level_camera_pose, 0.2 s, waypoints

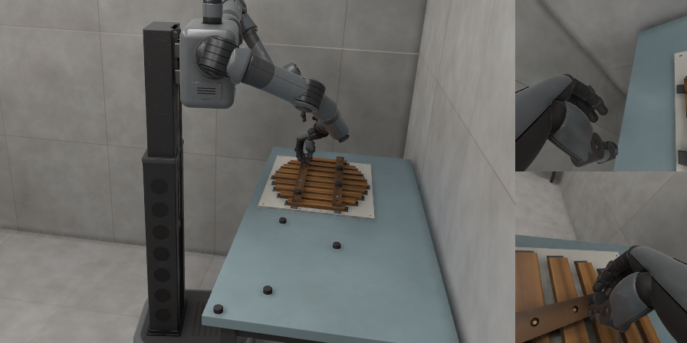R 213 746 1970, 0 100 0, -58 0 81, 16, tips 17 31 123, 25 64 124, 6 63 124, -14 42 57. L 248 651 2210, 0 100 -1, -87 -1 -50, 40, tips 17 -18 124, 26 -75 124, 6 -75 125, -13 -40 66. Base. Camera 814, 2 38 93, 100 -4 0
R553686742500600500442500581016t500500500i500500500m500500500r500500500 L562663802500600499413499450040t500500500i500500500m500500500r500500500 B500500500

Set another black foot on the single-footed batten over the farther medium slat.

R553689742500600500442500581001t500507498i500496499m500496498r500499500 Lm500499500
